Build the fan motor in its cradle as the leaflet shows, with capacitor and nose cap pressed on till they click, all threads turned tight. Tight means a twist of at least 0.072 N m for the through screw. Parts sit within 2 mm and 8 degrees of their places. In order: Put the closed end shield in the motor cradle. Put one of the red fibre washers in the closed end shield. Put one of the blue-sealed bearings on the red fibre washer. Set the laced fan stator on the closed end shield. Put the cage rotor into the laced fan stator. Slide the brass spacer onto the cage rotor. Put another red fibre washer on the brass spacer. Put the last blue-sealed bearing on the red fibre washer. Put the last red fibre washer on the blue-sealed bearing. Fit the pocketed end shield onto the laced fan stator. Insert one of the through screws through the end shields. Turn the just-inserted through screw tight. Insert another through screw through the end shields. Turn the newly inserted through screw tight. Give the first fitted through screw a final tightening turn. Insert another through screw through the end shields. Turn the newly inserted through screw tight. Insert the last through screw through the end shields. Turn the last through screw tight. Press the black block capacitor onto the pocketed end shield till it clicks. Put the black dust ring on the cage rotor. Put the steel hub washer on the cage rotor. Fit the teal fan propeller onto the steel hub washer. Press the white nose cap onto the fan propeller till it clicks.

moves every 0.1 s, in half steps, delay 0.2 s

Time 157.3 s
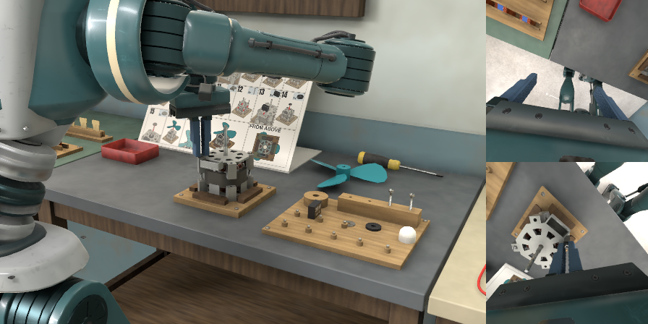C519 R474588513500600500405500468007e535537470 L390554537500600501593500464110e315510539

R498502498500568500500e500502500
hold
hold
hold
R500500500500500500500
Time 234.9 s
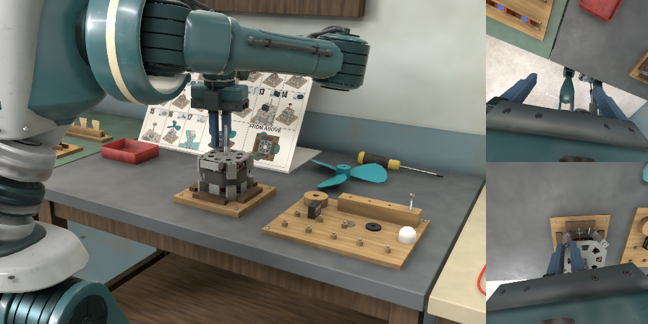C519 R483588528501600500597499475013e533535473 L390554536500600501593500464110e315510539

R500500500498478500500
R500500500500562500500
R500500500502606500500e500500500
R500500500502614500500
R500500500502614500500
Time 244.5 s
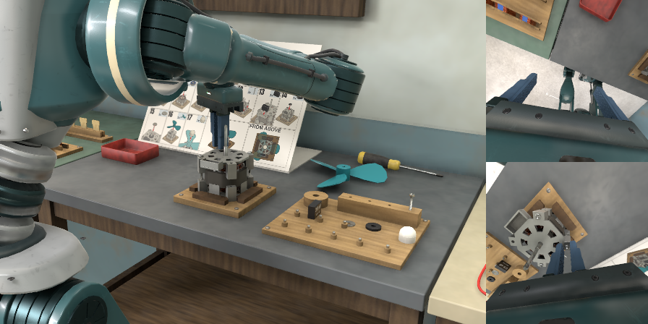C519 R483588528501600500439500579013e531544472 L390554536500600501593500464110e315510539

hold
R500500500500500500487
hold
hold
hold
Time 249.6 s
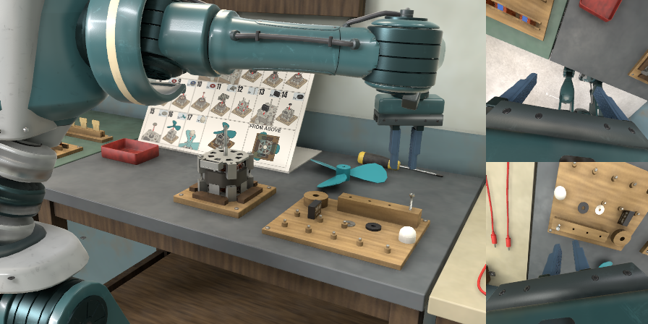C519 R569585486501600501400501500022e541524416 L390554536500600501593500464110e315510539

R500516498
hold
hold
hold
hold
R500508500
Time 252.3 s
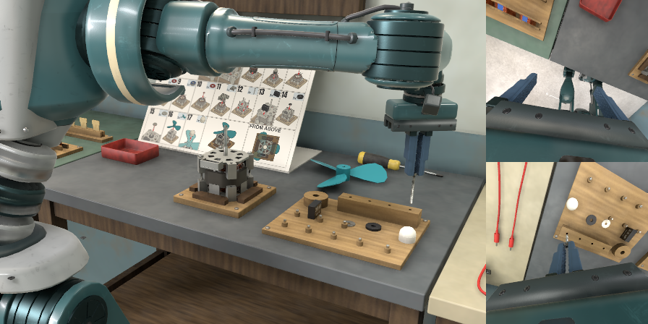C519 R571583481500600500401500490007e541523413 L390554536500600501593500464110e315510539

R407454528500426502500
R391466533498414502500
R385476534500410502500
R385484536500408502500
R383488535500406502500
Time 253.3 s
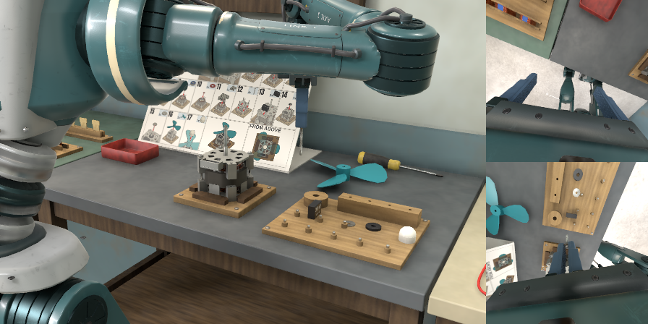C519 R518567495501600500499500400007e543526424 L390554536500600501593500464110e315510539

R396504532500416502500
R415508526500432502500
R437510518500452500500
R467516510500474500500
R489520504
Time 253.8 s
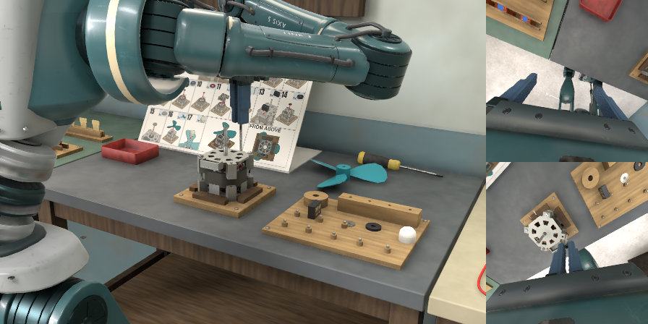C519 R492568503501600500566500425007e542533449 L390554537500600501593500464110e315510539

R498514500
hold
hold
hold
hold
hold
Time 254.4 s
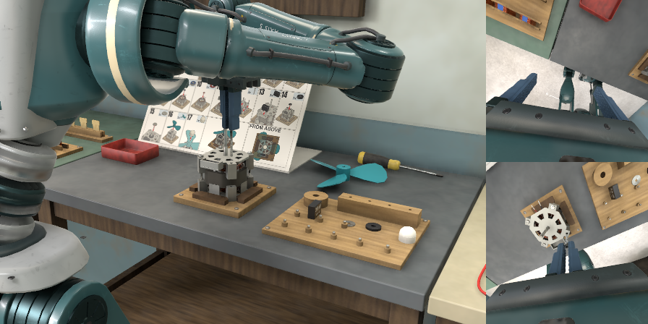C519 R489571503501600500571500430007e541535453 L390554536500600501593500464110e315510539

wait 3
R502504500
R502508500
R500510500
R500510500
R500510500
R502508500
R502506500
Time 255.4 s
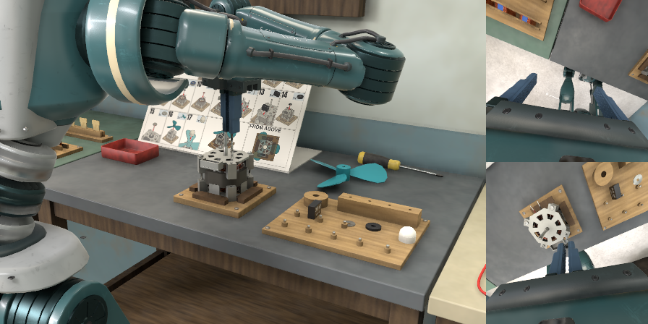C519 R489573503501600500571500430007e541536453 L390554536500600501593500464110e315510539

R502506502
R502508502
R500510500
R500500500
hold
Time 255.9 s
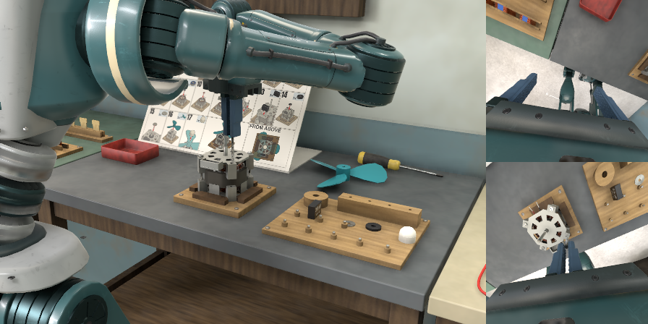C519 R489575504501600500571499430007e541536452 L390554536500600501593500464110e315510539

hold
hold
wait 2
R500496500
R500492500
hold
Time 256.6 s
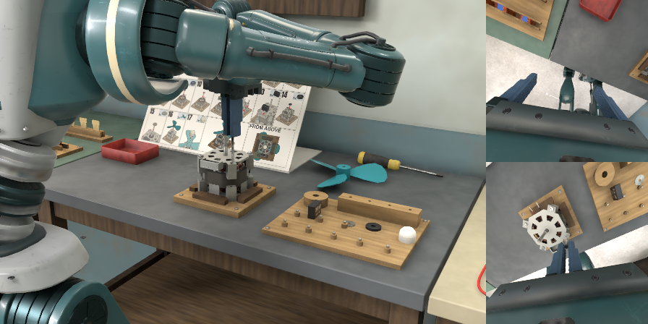C519 R489575504501600500571500430007e541536452 L390554536500600501593500464110e315510539

hold
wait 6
R498498498
R497498495
hold
R500502500
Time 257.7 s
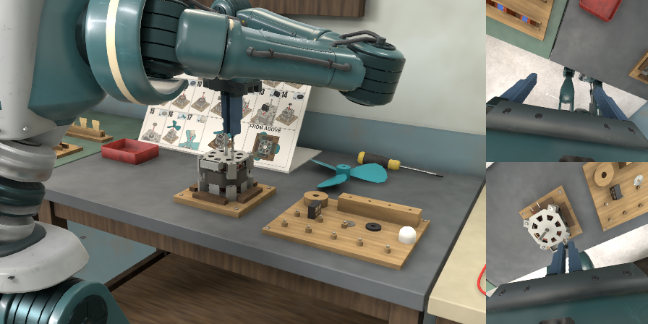C519 R489574504501600500571500430007e541536452 L390554536500600501593500464110e315510539

R502506500
R502508500
R502506502
R500508502
R500510500
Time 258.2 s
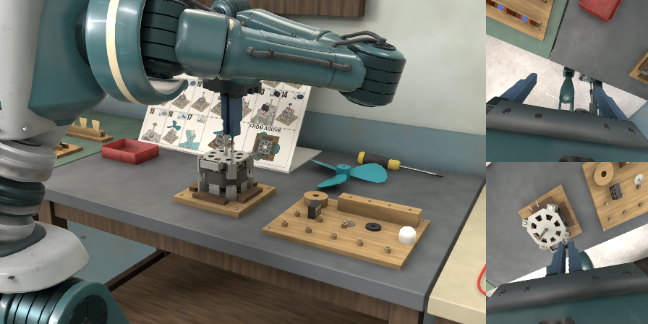C519 R489574503501600500571499430007e541536452 L390554536500600501593500464110e315510539

R500500500
hold
R500500500
hold
hold
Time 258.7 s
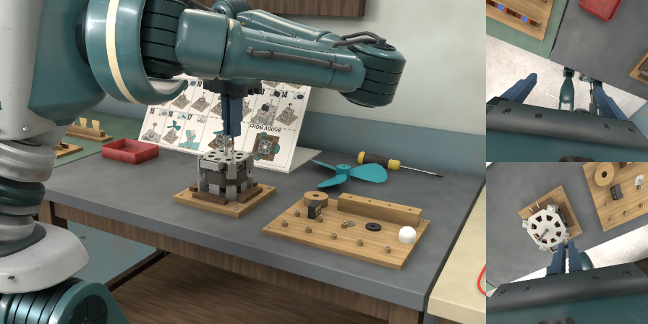C519 R490575504501600500571500430007e541536452 L390554536500600501593500464110e315510539

hold
R500496500
R500492500
hold
hold
hold
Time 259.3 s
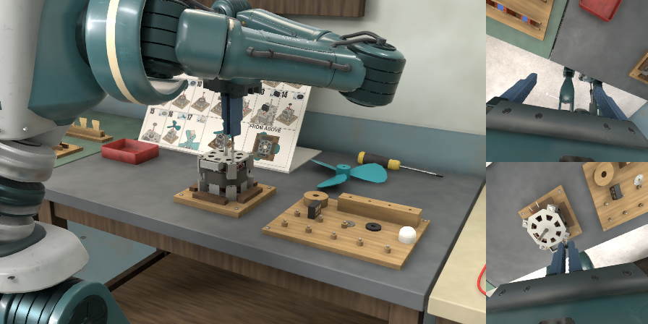C519 R489574503501600500571500430007e541536452 L390554536500600501593500464110e315510539

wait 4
R498500500
R496498499
R494498499
hold
R500502500
R502506500
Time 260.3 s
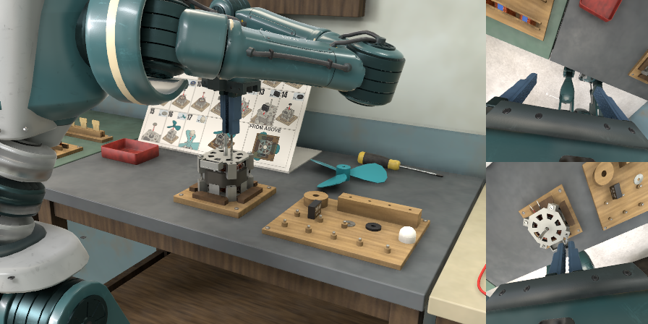C519 R489574503501600500571500430007e541536453 L390554536500600501593500464110e315510539

R502508500
R502506500
R502508500
R500510500
R500510500
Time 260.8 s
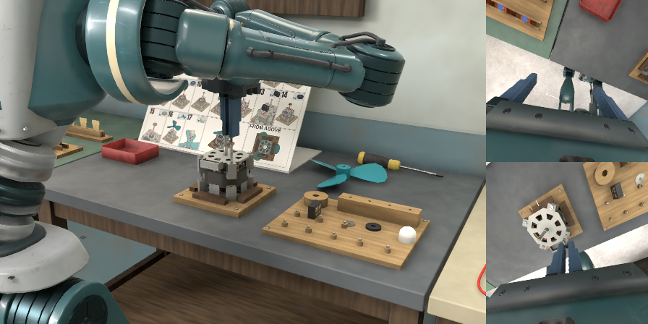C519 R489575503501600500571499430007e541536452 L390554536500600501593500464110e315510539

R500510500
R500512500
R500512500
R500510500
R500510500
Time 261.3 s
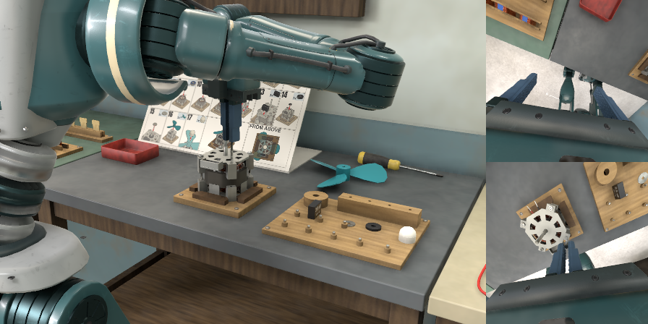C519 R489578503501600500571500430007e541537452 L390554536500600501593500464110e315510539

R500512502
R500512502
R498510500
R500510500
R500510500
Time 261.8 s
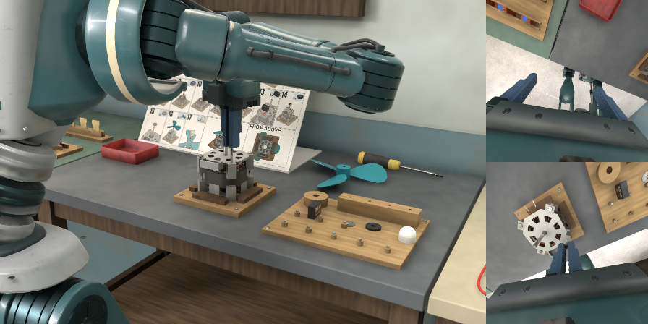C519 R489581504501600500571499430007e541539451 L390554536500600501593500464110e315510539

R500512500
R500512500
R500510500
R500510500
R500510500
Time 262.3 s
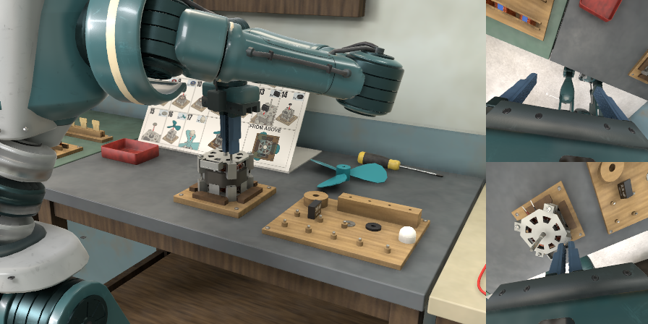C519 R489583504501600500571499430007e541540451 L390554536500600501593500464110e315510539

R500512500
R500512500
R500510500
R500510500
R500510500
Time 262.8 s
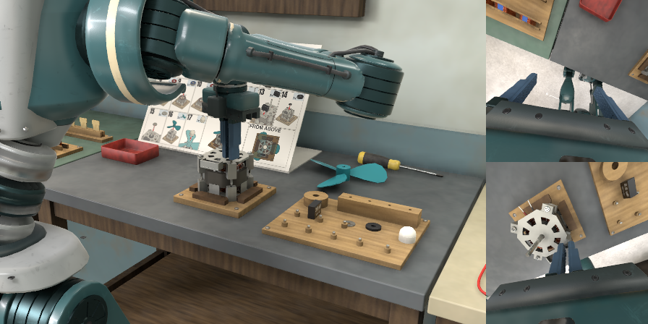C519 R489586504501600500571499430007e540541450 L390554536500600501593500464110e315510539

R500510502
R500500502
hold
hold
hold
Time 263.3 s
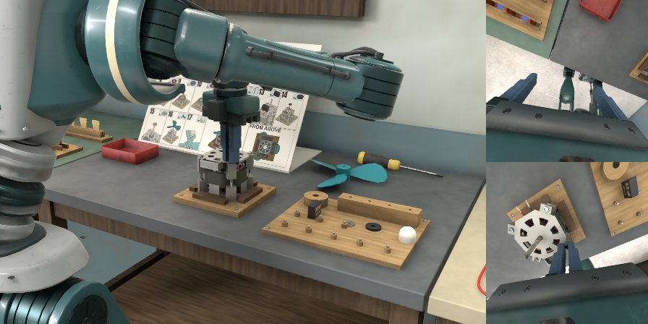C519 R489588503501600500571499430007e540541450 L390554536500600501593500464110e315510539

hold
hold
R500500502502514500500
R500500502502550500500
R500502502502584500500
R500502502502596500500
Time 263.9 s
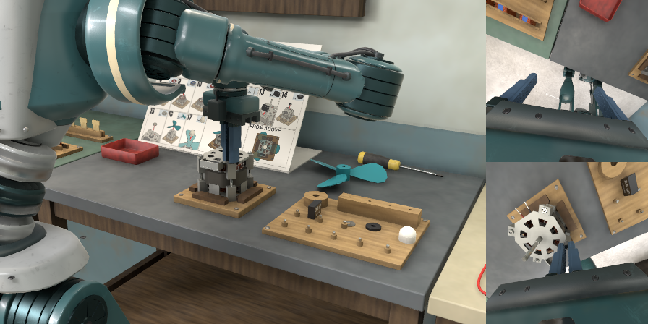C519 R489588503501600500565500424007e540541450 L390554536500600501593500464110e315510539

R500502502502598500500
R500504502502598500500
R500504502502598500500
R500502502500598500500
R500502500500598500500
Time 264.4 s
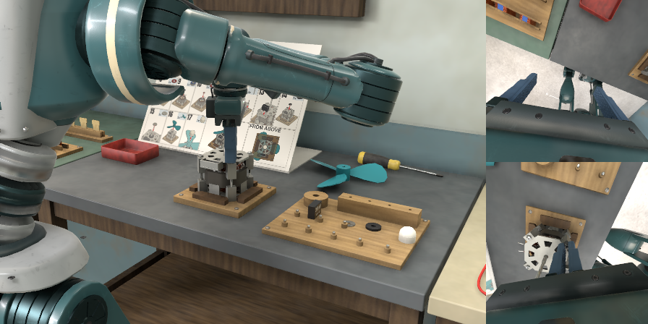C519 R489588504501600500484500401007e540543450 L390554536500600501593500464110e315510539

R498502500502590500500
R498502500502556500500
hold
hold
R498502500500492500510
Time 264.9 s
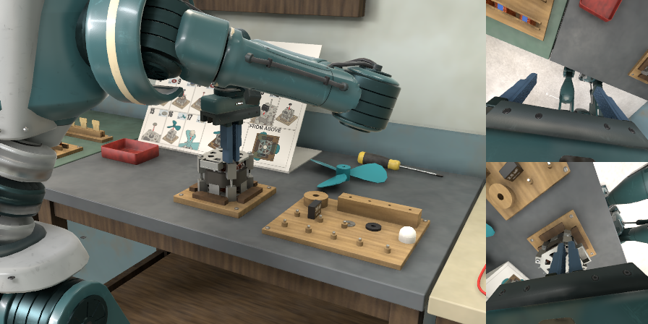C519 R489588504500600500424501435007e539545449 L390554536500600501593500464110e315510539

R498502500498452500506
R500502500498410500500
R502500498498390500500
R502498498500388500500
R500500500500386502500
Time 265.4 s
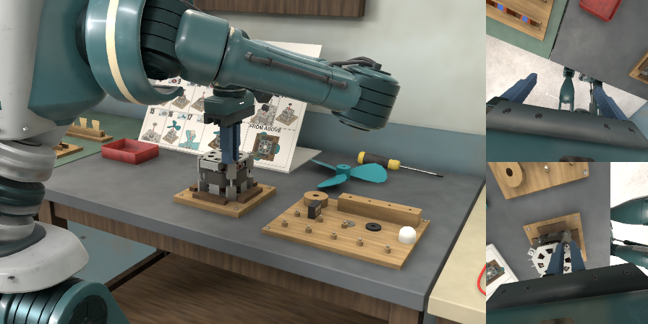C519 R489588504501600500458500409013e539545450 L390554536500600501593500464110e315510539

R500500500498386502500
R500500500498386500500
R500498500500402500487
R500498500500480500500
R500500500500562500500
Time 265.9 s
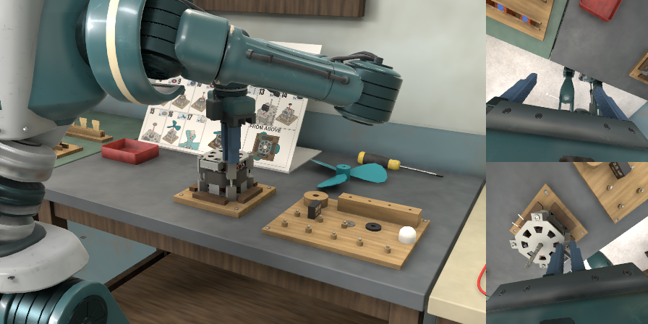C519 R489588504500600500556500417013e540543450 L390554536500600501593500464110e315510539

R500500502502604500500
R500500502502614500500
R500500500502614500500e498502500
R500500500500614500500
R500500500500614498500
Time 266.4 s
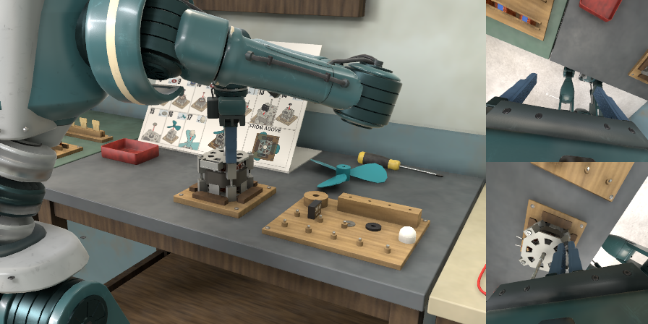C519 R489588504500600500496500400007e540544449 L390554536500600501593500464110e315510539

R500500500500600498510
R500500500500522500506
R500502500500438500500
R500500500500394500500
R500500500500386500500
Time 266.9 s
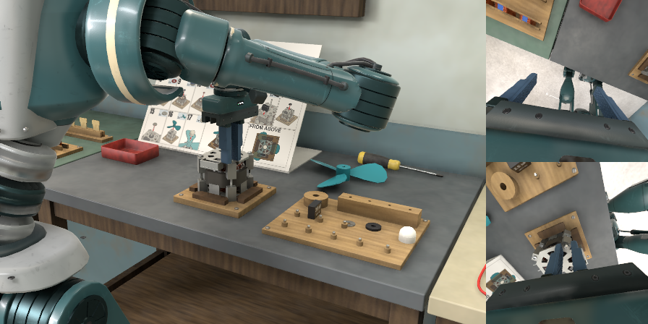C519 R489588504500600500441500420013e539545450 L390554536500600501593500464110e315510539

R500500500498386500500
R500500500498386500500
R500498500500386502500
R500500500500402502487
R500500500500478500500
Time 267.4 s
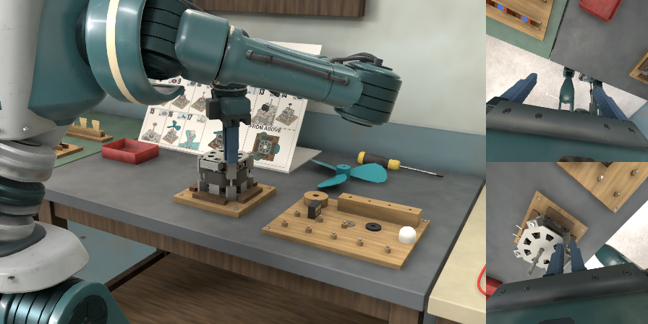C519 R489588504501600500538500408013e540543450 L390554536500600501593500464110e315510539

R500500500500562500500
R500500502500604500500
R500500500500614500500e498504502
R500500500502614498500
R500500500502614498500
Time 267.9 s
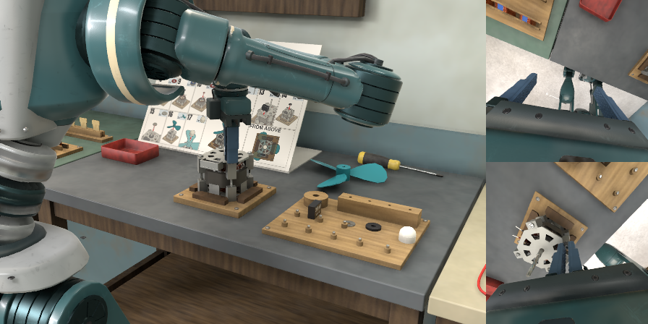C519 R489588504500600500517500402007e540543449 L390554536500600501593500464110e315510539

R500500500502614500500
R500500500502598500510
R500500500500520500506
R498500500498438500500
R500500500498396500500
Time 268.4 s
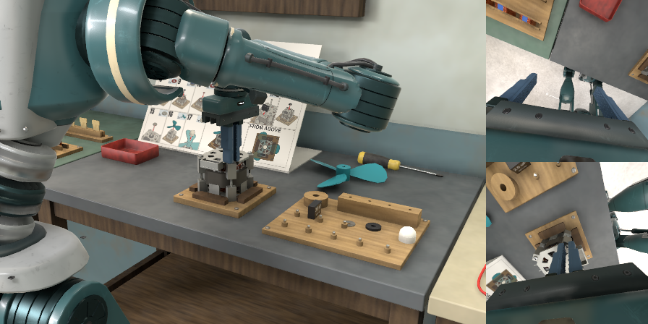C519 R489588504500600501432501427013e539545449 L390554536500600501593500464110e315510539

R500500500500388500500
R500500500500386500500
R500500500500386500500
R500500500498386500500
R500500500498402500487
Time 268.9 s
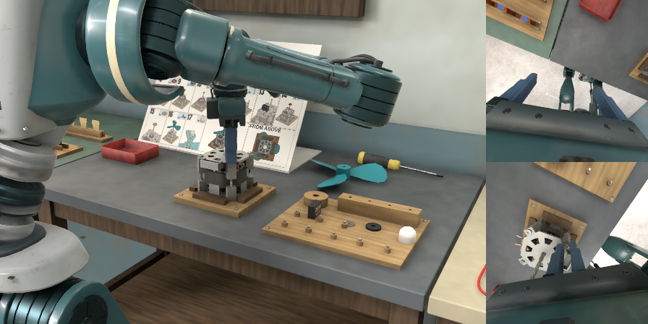C519 R489588504501600500519500402013e540544449 L390554536500600501593500464110e315510539

R500500500500480500500
R500500500500562500500e502498498
R500500502500604500500
R500500502502614500500
R500500500502614500500
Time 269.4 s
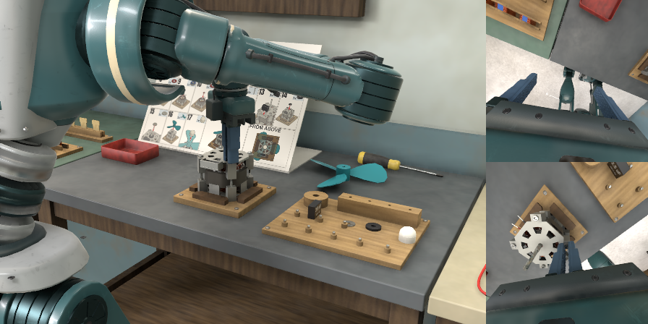C519 R489588503501600500537500407007e540543450 L390554536500600501593500464110e315510539

R500500500502614500500
R500500500502614500500
R500500500502606500500
R500500500500568500500
R500500500500526500500
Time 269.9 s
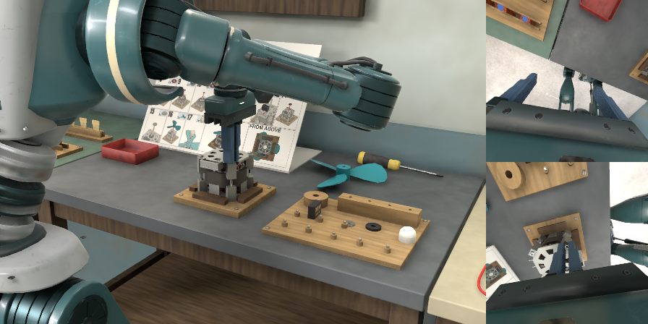C519 R489588504500600500439500420007e540545449 L390554536500600501593500464110e315510539

hold
hold
R500500500500454500510
R500500500498408500506
R500500498498386500500
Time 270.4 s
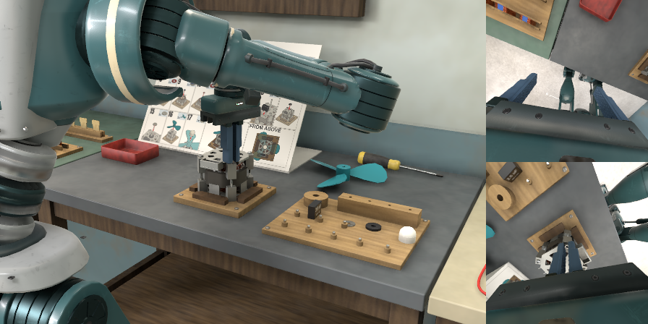C519 R489588504500600500426500432008e539545449 L390554536500600501593500464110e315510539

R500500500500386500500
R500500500500388500500
R500500500500388500500
R500500500498386500500
R500500500498402500487
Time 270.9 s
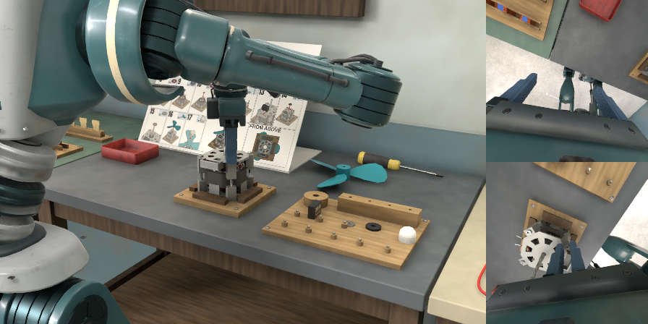C519 R489588504500600500519500402013e540544449 L390554536500600501593500464110e315510539

R500500500500478500500
R500500502502562500500e502494498
R500500502502606500500
R500500500502614500500
R500500500502614500500
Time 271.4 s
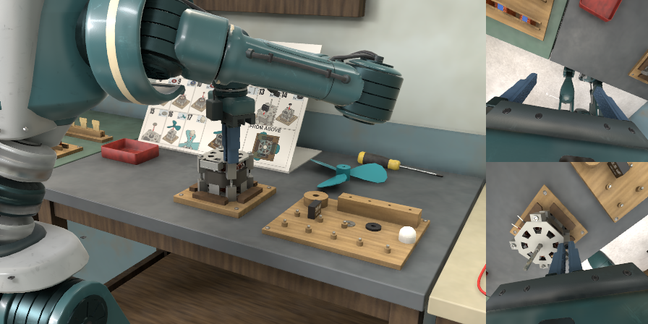C519 R489588503501600500537500407007e540542449 L390554536500600501593500464110e315510539

R500500500500614500500
R500500500500614500500
R500500500500598500510
R500500500500522500505
R500500500500438500500
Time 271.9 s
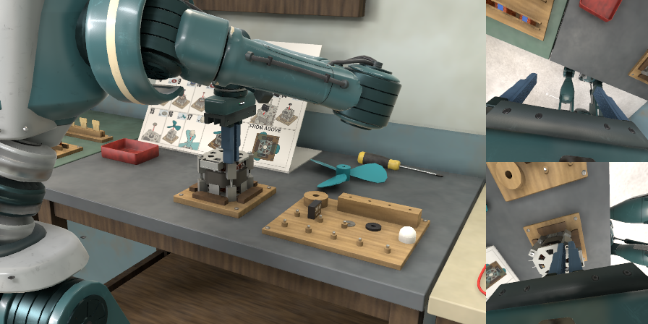C519 R489588504500600500439500420009e540544449 L390554537500600501593500464110e315510539

R500500500500394500500
R500500500500386500500
R500500500500386500500
R500500500498388500500
R500500500498388500500
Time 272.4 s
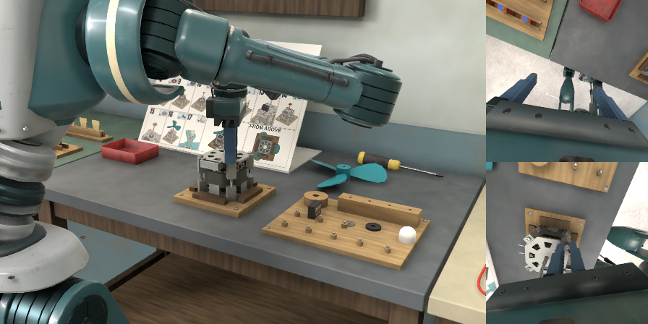C519 R489588504500600500498500400013e540544449 L390554536500600501593500464110e315510539

R500500500498402500487
R502500500500478500500
R500500500502560500500
R500500500502604500500
R500500500502614500500
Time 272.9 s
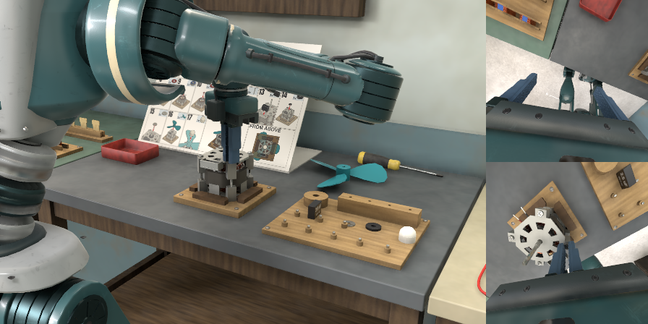C519 R489588503500600500555500416008e540542450 L390554536500600501593500464110e315510539

R500500500500614500500
R500500500500614500500e500502500
R500500500502614500500
R500500500502598500510
R500500500500522500506
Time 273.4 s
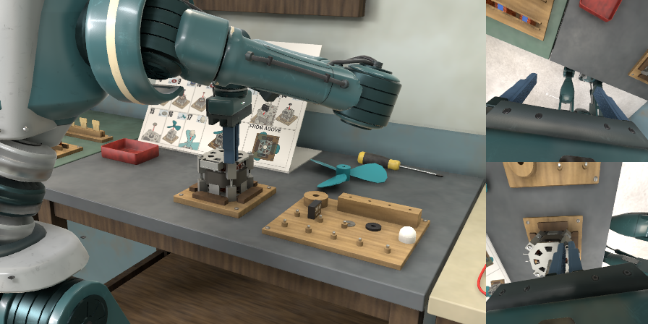C519 R489588504500600500457500410007e540544449 L390554537500600501593500464110e315510539

R500500500500440500500
R500500500500396500500
R500500500500386500500
R500500500498386500500
R500500500498386500500
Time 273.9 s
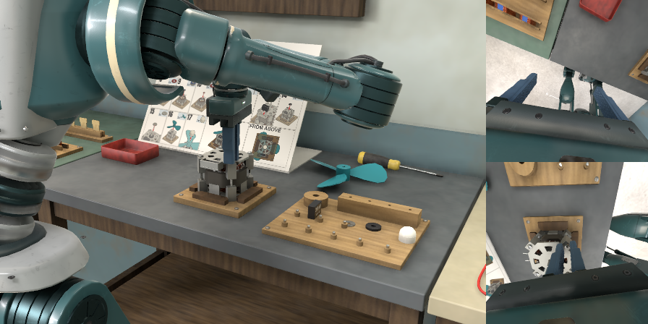C519 R489588504500600500478500403013e540544449 L390554536500600501593500464110e315510539

R500500500498386500500
R500500500500402500487
R500500500500480500500
R500500500500562500500
R500500500502606500500
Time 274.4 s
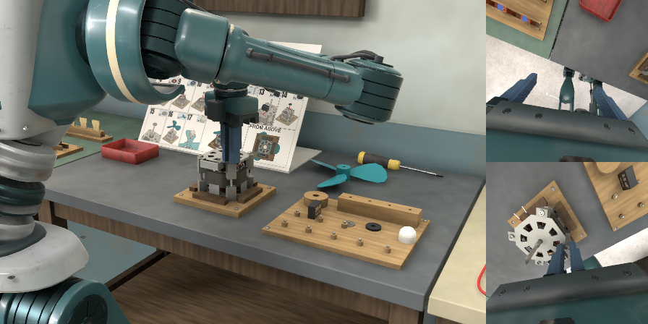C519 R489588503500600500564500424009e540542450 L390554536500600501593500464110e315510539

R500500500502614500500
R500500500502614500500e500502498
R500500500500614500500
R500500500500614500500
R500500500500606500500
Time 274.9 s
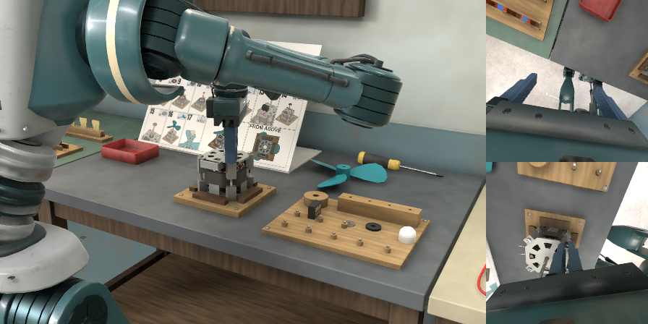C519 R489588504500600500476500403007e540544449 L390554536500600501593500464110e315510539

R500500500500568500500
hold
hold
hold
R500500500500454500510
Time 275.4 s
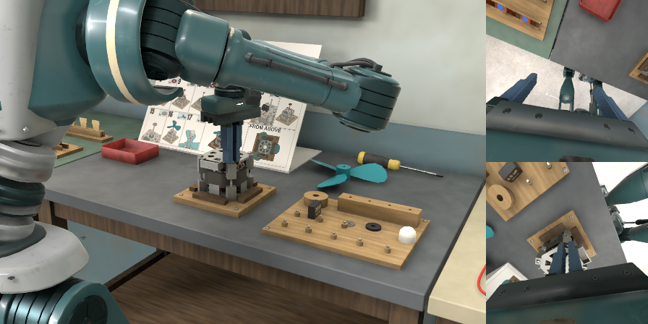C519 R489588504500600500425500434007e539545449 L390554536500600501593500464110e315510539

R500500500500408500506
R500500500500388500500
R500500500500386500500
R500500500500388500500
R500500500500388500500
